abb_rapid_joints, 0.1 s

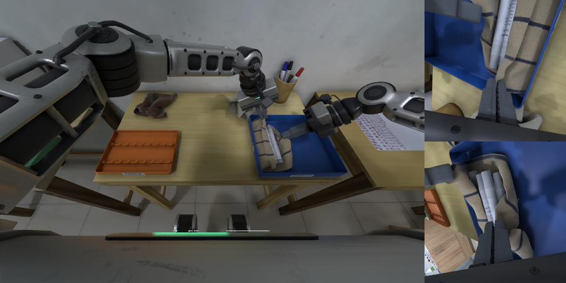R joints 60 76 -78 104 124 -60 11, 387 -246 65, 0 69 -72, 0 -72 -69, 2. L joints 89 -7 -104 61 -70 52 -119, 470 -182 75, 0 -47 -88, 0 88 -47, 2. Torso joints 330. Base. Head 0 56. Camera 111 0 441, 56 0 -83, 0 -100 0
T_ROB_R: MoveAbsJ [60.3,75.7,-78.0,103.6,123.6,-59.6,10.8], vmax, fine, tool0;
T_ROB_R: g_MoveTo 1.5;
T_ROB_L: MoveAbsJ [88.7,-7.0,-104.5,60.7,-70.2,51.6,-119.3], vmax, fine, tool0;
T_ROB_L: g_MoveTo 1.8;
Set_torso [329.9];
Set_base [0.0,0.0,0.0];
Set_head [-0.1,56.1];

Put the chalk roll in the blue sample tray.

T_ROB_R: MoveAbsJ [60.3,75.7,-78.0,103.6,123.7,-59.6,10.7], vmax, fine, tool0;
T_ROB_R: g_MoveTo 3.1;
T_ROB_L: MoveAbsJ [89.2,-12.4,-105.5,53.7,-69.8,56.5,-119.7], vmax, fine, tool0;
T_ROB_L: g_MoveTo 4.5;
Set_head [-0.2,56.0];
